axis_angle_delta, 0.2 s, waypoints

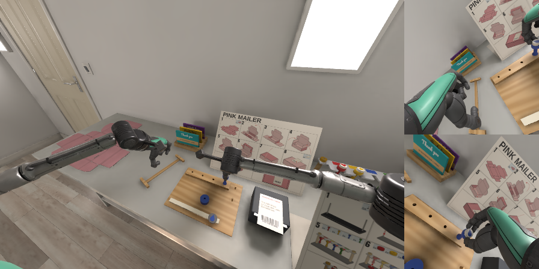R 512 -28 87, 0 1 -100, 98 -20 0, 18, tips 15 28 125, 24 63 126, 6 61 126, -10 41 66, -21 39 59. L 497 239 153, 0 1 -100, -97 23 0, 28, tips 16 -17 107, 16 -77 108, 7 -44 74, -10 -40 66, -22 -39 60. Base. Head 9 31. Camera 121 14 570, 80 13 -58, 15 -99 -1

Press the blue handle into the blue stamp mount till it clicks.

right position: 0.0 0.0 -0.1; gripper: 0.3; thumb: 0.0 0.8 -0.2; index: -0.1 -0.6 -0.2; middle: 0.0 -0.2 -0.1; ring: 0.0 0.0 0.0; little: 0.0 0.0 -0.1
left position: 0.0 0.0 0.0; gripper: 2.8; thumb: 0.0 0.0 0.0; index: 0.0 -0.1 0.0; middle: 0.0 0.0 -0.1; ring: 0.0 0.0 0.0; little: 0.0 0.0 -0.1
base: 0.0 0.0 0.0
head: -0.1 0.0
